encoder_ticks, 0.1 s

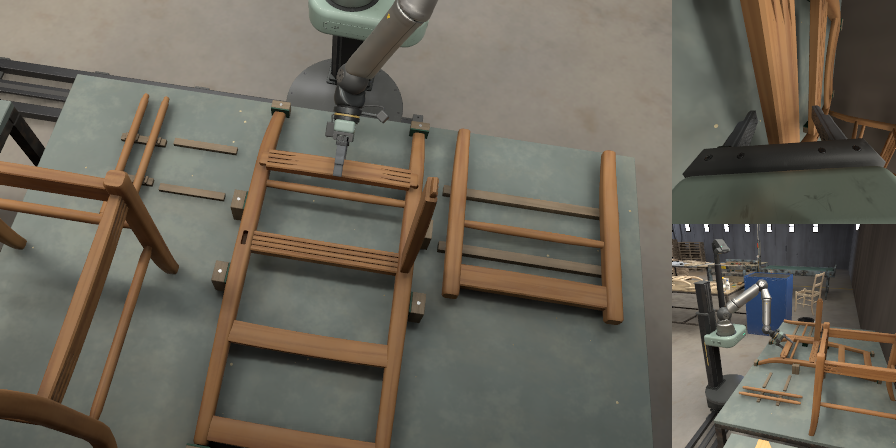R joints -45 53 -36 134 -2 -53 -56, 558 73 99, 83 4 -55, 55 3 83, 78. Torso joints 407. Camera 1312 177 1386, -43 -6 -90, -20 98 3
1537,2651,1639,3575,2030,1441,1410,78,407

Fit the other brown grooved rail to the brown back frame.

1515,2729,1642,3582,2133,1294,1418,72,407
